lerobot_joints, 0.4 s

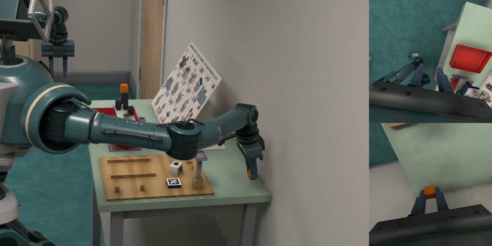R joints 83 50 -87 63 -101 74 -136, 609 -417 43, 23 -8 -97, 48 88 5, 23. L joints 108 71 -89 120 -75 103 -70, 364 301 187, -1 -1 -100, 86 -50 -1, 32. Torso joints 321. Base. Camera -681 -1425 930, 64 65 -41, 74 -67 7
{"right_j1.pos": 83.5, "right_j2.pos": 49.6, "right_j3.pos": -86.8, "right_j4.pos": 63.3, "right_j5.pos": -100.6, "right_j6.pos": 74.4, "right_j7.pos": -136.1, "right_grip.pos": 21, "left_j1.pos": 107.9, "left_j2.pos": 70.7, "left_j3.pos": -89.1, "left_j4.pos": 119.6, "left_j5.pos": -75.1, "left_j6.pos": 102.5, "left_j7.pos": -69.7, "left_grip.pos": 29, "t1.pos": 320.6, "forward.pos": 0.0, "left.pos": 0.0, "turn_left.pos": 0.0}

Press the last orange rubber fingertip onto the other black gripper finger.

{"right_j1.pos": 88.7, "right_j2.pos": 53.5, "right_j3.pos": -83.3, "right_j4.pos": 76.5, "right_j5.pos": -97.0, "right_j6.pos": 82.3, "right_j7.pos": -125.2, "right_grip.pos": 0, "left_j1.pos": 107.9, "left_j2.pos": 70.7, "left_j3.pos": -89.1, "left_j4.pos": 119.5, "left_j5.pos": -75.1, "left_j6.pos": 102.5, "left_j7.pos": -69.7, "left_grip.pos": 30, "t1.pos": 320.6, "forward.pos": 0.0, "left.pos": 0.1, "turn_left.pos": 0.0}
